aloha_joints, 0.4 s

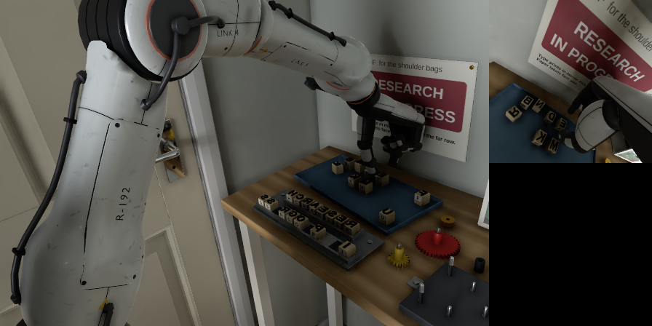R joints 20 25 90 -32 37 26, 714 -263 59, -1 0 -100, 77 -63 -1, 24, tips 21 35 176, 22 98 178, 9 62 105, -14 57 94, -30 56 84. Torso joints 421. Camera -93 -308 494, 80 39 -45, 36 -92 -15
[0.348, 0.441, 1.578, -0.560, 0.638, 0.452, 0.18, 0.021, 0.035, 0.176, 0.022, 0.098, 0.178, 0.009, 0.062, 0.105, -0.014, 0.057, 0.094, -0.030, 0.056, 0.084, 0.421]

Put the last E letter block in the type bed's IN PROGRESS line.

[0.347, 0.459, 1.596, -0.575, 0.599, 0.493, 0.11, 0.021, 0.042, 0.176, 0.021, 0.090, 0.178, 0.009, 0.062, 0.105, -0.014, 0.056, 0.093, -0.030, 0.056, 0.084, 0.421]
